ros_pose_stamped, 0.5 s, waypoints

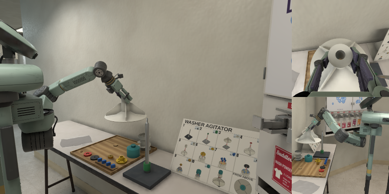R 736 59 1110, 68 -2 -74, -2 -100 0, 53. Base. Camera 7 -867 1305, 69 71 -16, 72 -70 0
pose: {position: {x: 0.7357, y: 0.0585, z: 1.1100}, orientation: {x: 0.932, y: -0.011, z: 0.362, w: 0.004}}
gripper: {position: 0.0526}
base: {forward: 0.0000, left: 0.0000, turn_left: 0.000}

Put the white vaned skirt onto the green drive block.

pose: {position: {x: 0.6920, y: -0.1109, z: 1.1864}, orientation: {x: 0.931, y: -0.009, z: 0.364, w: 0.003}}
gripper: {position: 0.0418}
